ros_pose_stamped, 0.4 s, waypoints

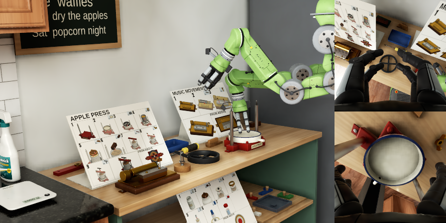R 503 31 86, -15 -5 -99, 43 -90 -2, 126, tips 19 -98 129, 18 99 131, -18 98 131, -18 -99 131. L 575 286 336, 61 7 -79, 9 -100 -1, 30, tips 18 23 147, 18 -23 147, -18 -22 146, -18 22 146. Base. Camera -309 2028 592, 52 -83 -19, -85 -52 -4
right_pose: {position: {x: 0.5032, y: 0.0313, z: 0.0857}, orientation: {x: 0.973, y: 0.219, z: -0.078, w: 0.006}}
right_gripper: {position: 0.1261}
right_thumb: {thumb_x: 0.0188, thumb_y: -0.0976, thumb_z: 0.1290}
right_index: {index_x: 0.0184, index_y: 0.0988, index_z: 0.1309}
right_middle: {middle_x: -0.0184, middle_y: 0.0984, middle_z: 0.1311}
right_ring: {ring_x: -0.0184, ring_y: -0.0991, ring_z: 0.1309}
left_pose: {position: {x: 0.5746, y: 0.2859, z: 0.3361}, orientation: {x: -0.944, y: -0.041, z: -0.327, w: 0.022}}
left_gripper: {position: 0.0296}
left_thumb: {thumb_x: 0.0184, thumb_y: 0.0226, thumb_z: 0.1468}
left_index: {index_x: 0.0184, index_y: -0.0229, index_z: 0.1466}
left_middle: {middle_x: -0.0184, middle_y: -0.0225, middle_z: 0.1464}
left_ring: {ring_x: -0.0184, ring_y: 0.0225, ring_z: 0.1464}
base: {forward: 0.0000, left: 0.0000, turn_left: 0.000}

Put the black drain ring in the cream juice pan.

right_pose: {position: {x: 0.5215, y: -0.0488, z: 0.1693}, orientation: {x: 0.981, y: 0.161, z: 0.112, w: 0.010}}
right_thumb: {thumb_x: 0.0189, thumb_y: -0.0969, thumb_z: 0.1297}
right_index: {index_x: 0.0184, index_y: 0.0997, index_z: 0.1301}
right_middle: {middle_x: -0.0184, middle_y: 0.0988, middle_z: 0.1308}
right_ring: {ring_x: -0.0184, ring_y: -0.0991, ring_z: 0.1310}
left_pose: {position: {x: 0.5745, y: 0.2860, z: 0.3208}, orientation: {x: -0.947, y: -0.040, z: -0.318, w: 0.022}}
left_gripper: {position: 0.0293}
left_thumb: {thumb_x: 0.0184, thumb_y: 0.0228, thumb_z: 0.1469}
left_index: {index_x: 0.0184, index_y: -0.0227, index_z: 0.1469}
left_middle: {middle_x: -0.0184, middle_y: -0.0227, middle_z: 0.1467}
left_ring: {ring_x: -0.0184, ring_y: 0.0227, ring_z: 0.1467}
base: {forward: 0.0000, left: 0.0001, turn_left: 0.000}
